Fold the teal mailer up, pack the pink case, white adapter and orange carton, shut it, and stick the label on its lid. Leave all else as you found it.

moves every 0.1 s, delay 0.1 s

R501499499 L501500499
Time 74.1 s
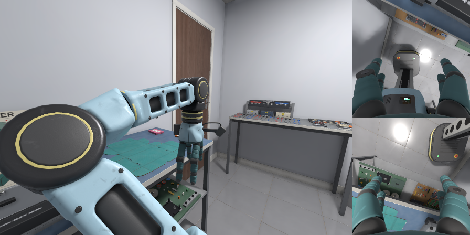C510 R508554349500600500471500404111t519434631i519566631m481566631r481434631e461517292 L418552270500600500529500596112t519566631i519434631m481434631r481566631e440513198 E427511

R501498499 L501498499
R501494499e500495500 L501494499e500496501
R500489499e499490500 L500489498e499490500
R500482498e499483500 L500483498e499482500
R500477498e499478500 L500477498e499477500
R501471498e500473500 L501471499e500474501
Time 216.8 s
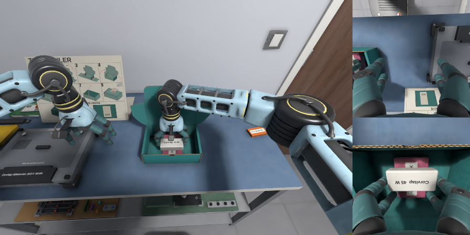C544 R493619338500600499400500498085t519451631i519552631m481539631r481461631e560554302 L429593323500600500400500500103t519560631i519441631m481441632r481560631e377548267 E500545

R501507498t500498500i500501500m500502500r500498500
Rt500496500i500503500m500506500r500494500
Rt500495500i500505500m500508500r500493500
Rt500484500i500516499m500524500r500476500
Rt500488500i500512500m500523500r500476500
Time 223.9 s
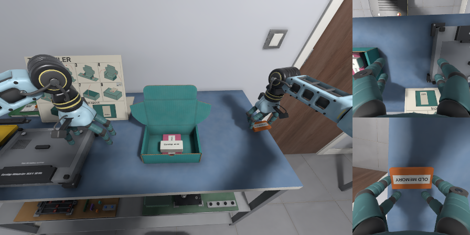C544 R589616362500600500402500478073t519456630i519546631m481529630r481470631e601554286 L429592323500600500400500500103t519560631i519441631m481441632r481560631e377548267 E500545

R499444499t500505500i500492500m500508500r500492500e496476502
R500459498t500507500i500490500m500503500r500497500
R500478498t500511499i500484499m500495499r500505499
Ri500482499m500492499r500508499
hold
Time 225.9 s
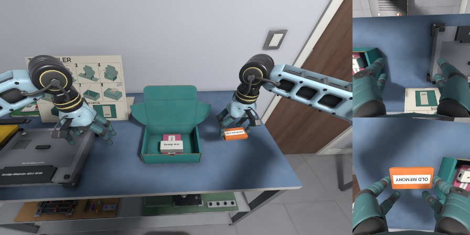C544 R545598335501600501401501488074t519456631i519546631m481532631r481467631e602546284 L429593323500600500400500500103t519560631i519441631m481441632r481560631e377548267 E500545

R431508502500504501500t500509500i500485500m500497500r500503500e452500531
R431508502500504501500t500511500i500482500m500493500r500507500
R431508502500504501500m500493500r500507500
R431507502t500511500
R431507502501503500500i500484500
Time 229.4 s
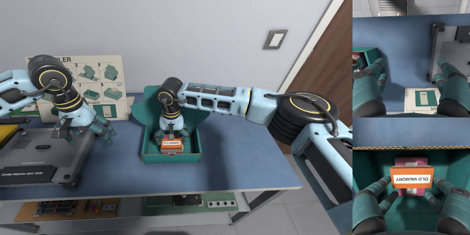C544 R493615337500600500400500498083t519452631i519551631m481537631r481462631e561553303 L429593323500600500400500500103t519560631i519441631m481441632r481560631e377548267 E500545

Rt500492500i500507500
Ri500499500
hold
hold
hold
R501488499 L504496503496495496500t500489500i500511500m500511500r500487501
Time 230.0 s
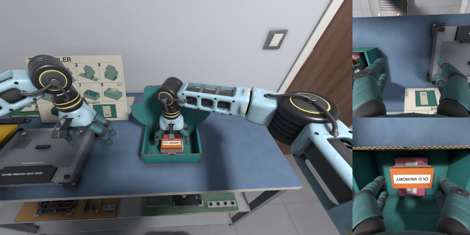C544 R493615337500600500400500498103t519440631i519560631m481559631r481441631e561553303 L429593323500600500400500500103t519560631i519441631m481441632r481560631e377548267 E500545

R503476498t500506500i500494500m500494500r500505500 L507493508492490492500
R511464498501498502500t500512500i500488500m500488500r500511500 L509491511488487488500t500489499i500511499m500510499r500488500
R521459497502496504500t500512500i500488500r500511500 L510491513487485487500t500489499i500511499m500510499r500490499
R536461495504493506500t500511500i500488500m500489500r500511500 L510491513487485487500t500489500i500511500m500510500r500490500
R548465493505491508500t500502500i500496500m500496500r500503500 L510490512487484487500t500487500i500513500m500512500r500489500
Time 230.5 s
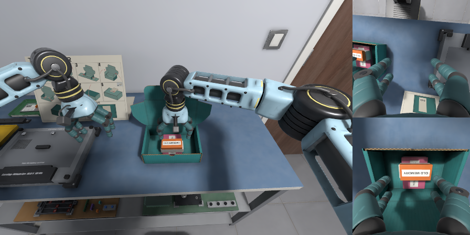C544 R497604337498600502400498496080t519452631i519549631m481549631r481451631e565548302 L432590326514598488402512484073t519544631i519455631m481454631r481545631e380548271 E500545

R557470492506490509500t500508500i500487500m500487500r500512500 L510490512487485487500t500488500i500513500m500512500r500488500
R560472491506489510500t500502500i500497500m500498500r500502500 L510491512487485487500t500488500i500512500m500512500r500488500
R561473491506489510500t500509500i500488500m500488500r500512500 L510491512488485487500t500488500i500512500m500512500r500488500
R560473492506488510500t500499500i500503500m500502500r500499500 L510492512488484487500t500489500i500512500m500512500r500488500
R556474497506488510500 L509491512488484487500t500495500i500505500m500510500r500494500
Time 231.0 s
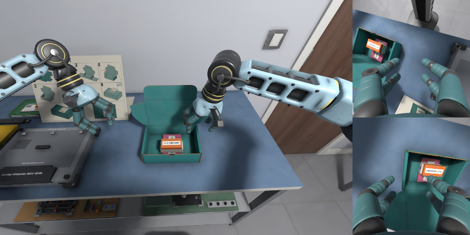C544 R519592334483598509403485480061t519460631i519538631m481539632r481461632e591546292 L436586332536590475412524460037t519526631i519472631m481471631r481529631e383549276 E500545

R549475503507488510500 L509491512487484487500t500497500i500505500m500506500r500494500
R537477513507488511500 L509491512487485487500t500498499i500503499m500504499r500496499
R524478525508487512500 L509492512487485487500t500492498i500512497m500510497r500488497
R509480538508486513500 L508492513487484487500t500498500i500504499m500505499r500495499
R498481548509485513500 L508492512487484487500t500493498i500511497m500512496r500488496
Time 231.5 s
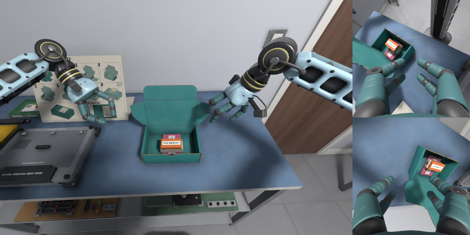C544 R535582339465593514412473461069t519457631i519543631m481542632r481458632e607547279 L440582337558576470428529437019t519517630i519482630m481482630r481518630e386551280 E500545

R490483554509485513500 L508492512487484486500t500504501i500496501m500496501r500504501
R488484553509486513500 L508492511488485486500i500495502
R490489538507490510500 L509492511488485487500
R495494520 L510492511487485487500
L510491510487484487500e501506501
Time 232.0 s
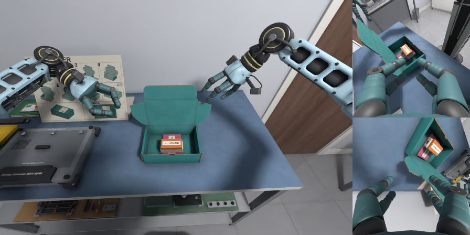C544 R531575359447584515427464442069t519457631i519543631m481543632r481458632e600549286 L445579342577558472450527418024t519520631i519480631m481480630r481519631e388553282 E500545

L510491510487484486500e500506500
L509492510487484487500e499506499
L509492511487484487500e498503498
L510492511487485487500e497496496
L510492511487485486500e496490496
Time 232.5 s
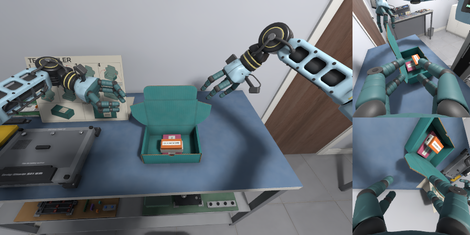C544 R531575360446583516427464442069t519457631i519543631m481543631r481458632e599549287 L449576347591538482474517405025t519521631i519479631m481480631r481520631e387556281 E500545

Re498497502 L510492510487484486500e494488495
Re499497500 L511492509488484487500i500501499e495487495
R500499499 L514493508489486489500t500496499i500508498m500506498r500493498e497489496
L519494508491488491500t500501500i500501500m500500501r500500501e500491499
L529496506494492494500t500495499i500509498m500509498r500491498e504493504
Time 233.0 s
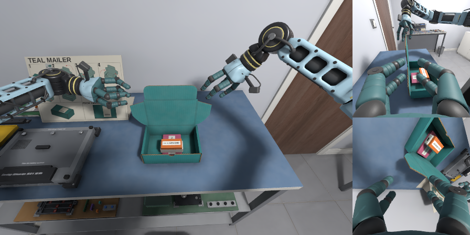C544 R531575360446583516427464442069t519457631i519543631m481543631r481458632e599549287 L454572352598518497497502400020t519519630i519483630m481482630r481518630e385551279 E500545

L538498503t500501501i500497501m500498501r500503501e508495509
L544498501e511497512
L544499500m500496501e513498514
L532499499
L518499498r500501500
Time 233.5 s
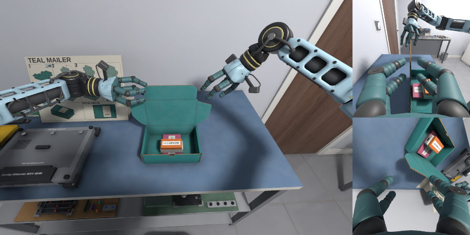C544 R531575360446583516427464442069t519457631i519543631m481543631r481458632e599548287 L470571354599514501502498400022t519520631i519481631m481481631r481519631e388549282 E500545

hold
Lt500495500i500505500m500504500r500495500
hold
Lt500495500i500505500m500504500
Lt500495500i500505500m500504500r500495500
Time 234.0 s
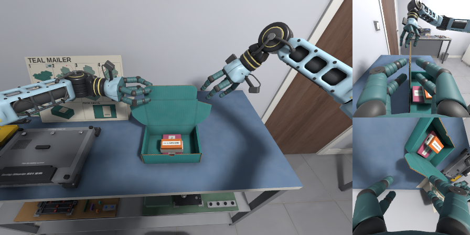C544 R531575360446583516427464442069t519457631i519543631m481543631r481458632e599548287 L472571354599514502502498400015t519516631i519484631m481484631r481516631e389549283 E500545

Lt500495500i500505500m500504500r500495500
Lt500495500i500505500m500504500r500495500
Lt500494500i500505500m500504500r500495500
Lt500495500i500505500m500504500r500495500
Lt500495500i500505500m500504500r500495500
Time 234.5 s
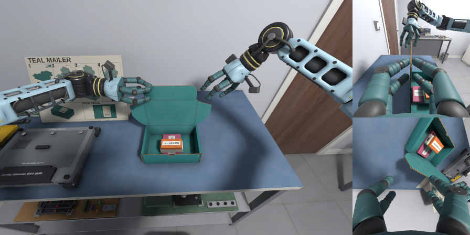C544 R531575360446583516427464442069t519457631i519543631m481543631r481458632e599548287 L472571354599514502502498400002t519508631i519491631m481489631r481509631e389549283 E500545

Lt500500499i500500499m500504500r500495500
Lt500497499i500503499m500501500r500499500
Lt500492496i500513494m500510495r500490495
Lt500486493i500521489m500518490r500482489
Lt500483491i500526485m500523486r500477486
Li500525486m500522488r500478487
hold
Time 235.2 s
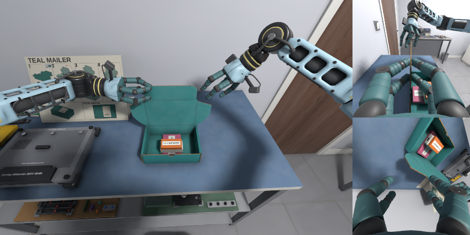C544 R531575360446583516427464442069t519457631i519543631m481543631r481458632e599548287 L472571354599514502502498400000t519506631i519492631m481492630r481506631e389549283 E500545

hold
Lt500485492
hold
R499499498
hold
hold
R499499499
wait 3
L500500496507500500500t500477486i500534476m500532478r500468477
L500501494515500500500t500471480i500542464m500539467r500461466
L500501492521500500500t500471479i500542463m500540466r500460464
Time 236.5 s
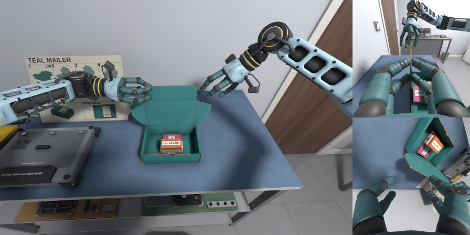C544 R530575360446583516427464442069t519457631i519543631m481543632r481458632e598548287 L472571353599514502502502400000t519505630i519493631m481493630r481505630e389549283 E500545

L500501491523500500500
L500502492523501501500i500543462
L499502492524501501500
L499503492524501501500
L499503492524500500500
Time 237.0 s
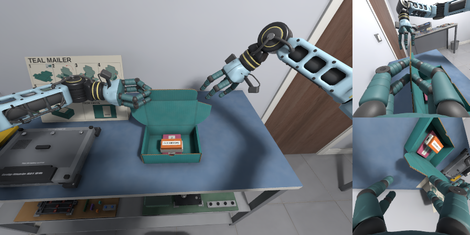C544 R530575360446583516427464442069t519457631i519543631m481543631r481458632e598548288 L472572351599514506501533406000t519504630i519492631m481494630r481506630e385551279 E500545

L499504492524500500500
L499504493524500500500
L500505493524500501500
L500505494524500501500
L500506494524501501500
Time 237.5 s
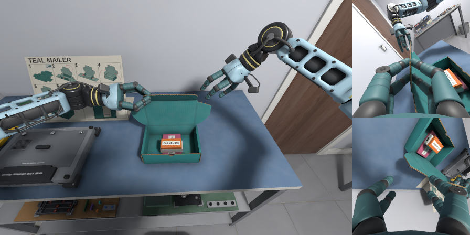C544 R530575360446583516427464442069t519457631i519543631m481543632r481458632e598548288 L472573348599511511501562422000t519504630i519492631m481494630r481506630e382554276 E500545

R500500499 L499506494525501500500
L499507494525501500500
L499507494524500500500
L499507495524500501500t500472481r500460463
L499507495524500501500
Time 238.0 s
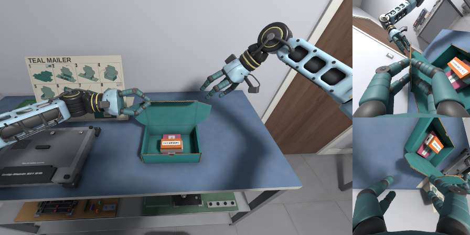C544 R530575360446583516427464442069t519457631i519543631m481543631r481458632e598549288 L472575346599507513501585447000t519504630i519492631m481494630r481506630e381558273 E500545

L499507496524500501500
R497500499500500501500t500498500i500502500m500502500r500498500 L500508497524500500500
R485501498500501505500 L499508497524500500500
R472504496499502509500 L499508498524500500500
R466510494499502509500 L499508498524500501500
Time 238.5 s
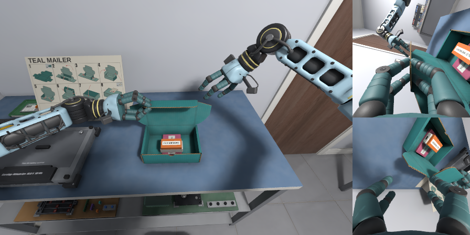C544 R528575360444581516428462442072t519456631i519544631m481544632r481456632e598549288 L473578345599503515500598478000t519504630i519492631m481494630r481505630e380562271 E500545

R468514491 L499508499524500501500
R474516489 L499508499524500501500e503507502
R481514488 L499507499522500501500t500479487i500535474m500532477r500467475
R489509491 L499505499516500500500t500492496i500514493m500512494r500487493
L499503499t500501500i500499500m500499500r500501500
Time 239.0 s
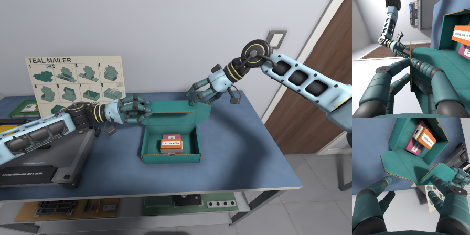C544 R517581357439578516430457443073t519456631i519545631m481544632r481456632e597553289 L473581344599499516500599510000t519505630i519492631m481493630r481506630e380566271 E500545

Lt500503500i500497500m500497500r500503500
Lt500505500i500495500m500495500r500505500
Lt500509500i500493499m500492500r500508500
Li500494499m500492500
Li500497499m500497500
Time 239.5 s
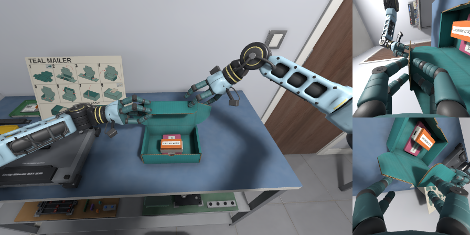C544 R516581356439577516430456443073t519456631i519545631m481544632r481456632e597553289 L472582344599498516500599515011t519512630i519486631m481486631r481512631e381567271 E500545

L499499499t500504500i500498500m500498500r500504500
L490500499
L478499499t500507500i500494500m500494500r500507500
Ri500498501 L462499499500500501500t500518500i500482500m500482500r500518500
L452497499501501502500t500525500i500475500m500475500r500525500
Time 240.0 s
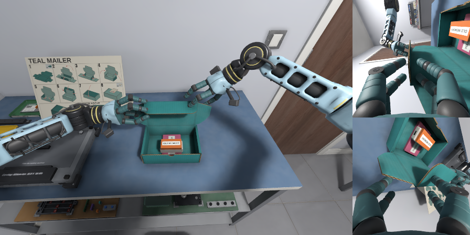C544 R516581356439577516430456443074t519456631i519546631m481544632r481456632e597553289 L468582344599498516500599515024t519520631i519481631m481481631r481519631e380566270 E500545

Rt500507499i500488500m500490499r500510499 L460495500503502508500m500479500
R499502500t500516499i500474498m500476497r500524497 L475493501506503514500t500511500
R499502500501500497500t500526496i500460492m500462491r500538491 L489491502508504519500r500506500
R500503500501500496500t500495500i500501500m500507500r500493500 L496490504508504521500r500504500
R502503500501500495500t500486501i500509500 L499489504508504522500r500502500
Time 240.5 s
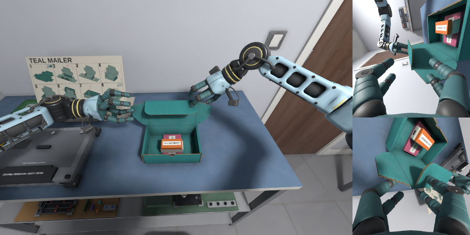C544 R516581356440578516430457443041t518473630i519531631m481519628r481481628e598553289 L456580345598512513485596522069t519543631i519458631m481458631r481542631e378562266 E500545

R502503500501499496500t500481501i500516500 L500488504508504523500
R501502499501499496500t500492500i500513500 L499487503509504523500
R499502499501499495500t500499500 L498488503509504522500
R499502499501500495500 L498488503509504522500
R499502500501500495500 L499489504509504522500
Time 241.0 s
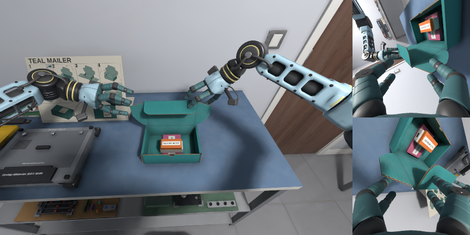C544 R516582356444581516428461442076t518456631i519548630m481542631r481458631e596552290 L455576346590541510458584535070t519543631i519458631m481457631r481543631e378555269 E500545

Ri500500501 L500488504509504522500
Ri500498501 L500489504509504522500
Ri500497501 L499489503508503522500
Ri500496501 L499490503508503522500
Ri500495501 L500491503508503522500
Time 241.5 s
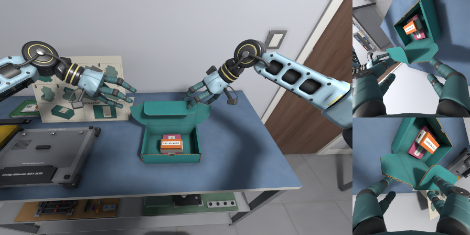C544 R516582356446583515427464442075t518456631i519548631m481542631r481458631e595551290 L454573348574566512437562547070t519543631i519458631m481457631r481544631e380548273 E500545

Ri500494501 L502493505508504522500e512480512
Ri500493501 L506498511507503519500
Ri500493501 L512503517506503515500
Ri500493501 L520513522
L526522523
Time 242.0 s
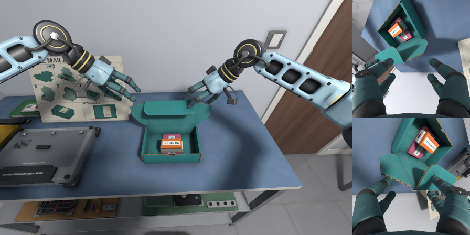C544 R516582356446583516427464442073t518456631i519546631m481542631r481458631e595551291 L456572353555582517426538555070t519543631i519457631m481457631r481544631e386541278 E500545

Ri500493500 L529525514
Ri500493500 L529523503
Ri500492500 L525519494
R501501499 L519515490
L511509492
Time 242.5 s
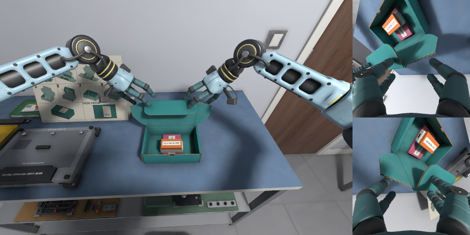C544 R515582356446583516427464442071t518456631i519544631m481542631r481458631e595551290 L467581356553583517425536556070t519543631i519457631m481457631r481544631e392542285 E500545

hold
Ri500493500 L502502498
hold
hold
Ri500493500
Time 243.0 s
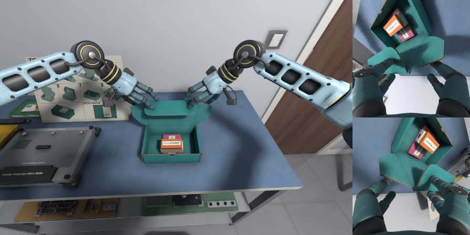C544 R515582356447583516427464442070t518456631i519543631m481542631r481458631e595551290 L469582355553583517425536556070t519543631i519457631m481457631r481544631e392542285 E500545

Ri500496500m500499500r500501500 L501500499500499501500t500499500i500501501m500501500r500499500
R502500498497505499500t500506500i500489500m500490500r500510500 L500501497497495502500t500493500i500510500m500510500r500490500
R503501496494510498500i500490500 L500501496494490502500i500511500
R503501494490514498500t500506500i500489500m500491500r500509500 L499502494490486502500t500494500i500511500m500510500r500491500
R502502494488516498500t500507499i500488499m500491499r500508499 L499502493488484502500t500493499i500512499m500509499r500492499
R502503494486517498500 L498503493486483501500
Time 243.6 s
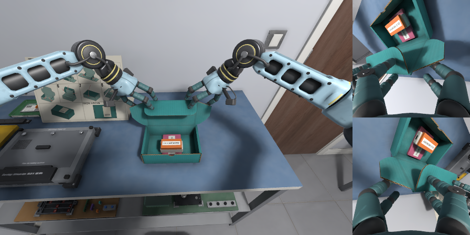C544 R516583355449585515421461453059t518462631i519538631m481537631r481467631e595550291 L469582354550585517419539544059t519538631i519463631m481464631r481534631e392541285 E500545

R501503494484517499500i500493499m500490499 L499504493484483500500i500507499m500510499
R500504494483517501500i500494500m500490499 L499504494483483498500t500495500i500504500m500511499
R500505494483516504500i500495500 L500505494483484496500i500505500m500510500
R498506495484513507500i500497500 L502506495484486493500t500497500m500510499
R497506495486510509500t501507500i500494500m500486499r500505500 L504506495487490490500
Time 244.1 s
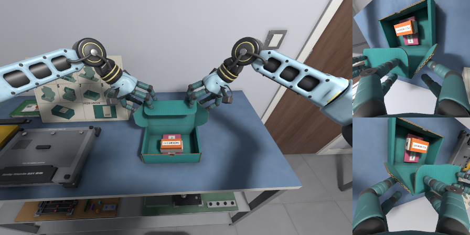C544 R516583352448585507415450484048t518466630i519530631m481536631r481471630e594550292 L469583351551585509415550514048t518534631i519470631m481462631r481530630e393541286 E500545

R495506495489507512500 L506506496490493488500t501494500i500506499m500515499r500495500
R493506495493504513500 L507506495493496487500
R493507492498501512500 L507507492498499488500
R493508488504499510500 L506508488504501490500
R495509483511497506500t500506499i500495499m500490499r500504499 L506510482511502494500
